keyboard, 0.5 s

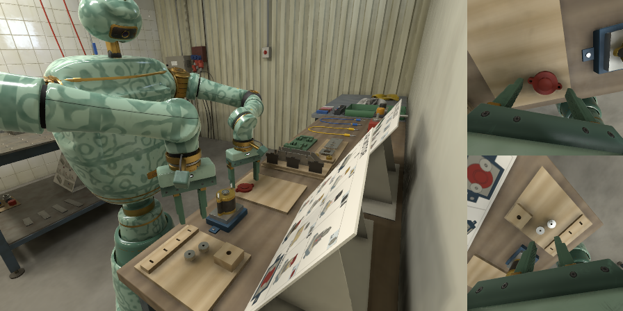R -107 312 427, 0 100 0, -93 1 -37, 36. L 18 390 717, 0 100 0, -88 0 -48, 84. Base. Camera 433, -2 38 93, 100 5 0

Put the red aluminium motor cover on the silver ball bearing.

R> a26 f44 s52 q13
